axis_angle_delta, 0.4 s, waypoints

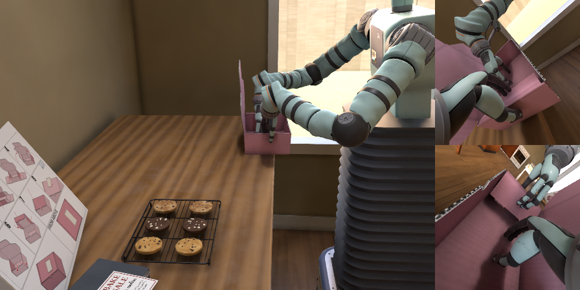R 466 -26 815, 0 0 -100, 14 99 0, 40, tips 13 14 104, 17 66 105, 3 66 105. L 440 92 860, 2 -6 -100, -27 96 -7, 41, tips 13 -12 104, 18 -66 105, 3 -66 105. Base. Camera 423 1488 1378, 13 -92 -37, -99 -12 -3

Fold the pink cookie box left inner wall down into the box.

right position: 0.0 -0.1 -0.7; rotation: -0.93 0.31 -0.19 0.8; gripper: 4.3; thumb: 0.0 0.0 0.0; index: 0.1 0.5 0.1; middle: 0.0 0.2 0.1
left position: 0.2 0.1 -0.4; rotation: 0.97 0.25 -0.01 2.6; gripper: 4.0; thumb: 0.0 -0.1 0.0; index: 0.0 0.0 0.0; middle: 0.0 0.1 0.0
base: 0.0 0.0 0.0
